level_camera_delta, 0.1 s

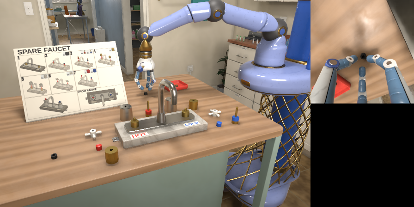R -47 407 1107, 0 100 0, -72 0 70, 27, tips 0 -22 146, 18 11 147, -19 11 147. Base. Camera 1290, 0 41 91, 100 1 0

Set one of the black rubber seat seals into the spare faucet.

R500500500500500500501t500500500i500500500m500500500 B500500500
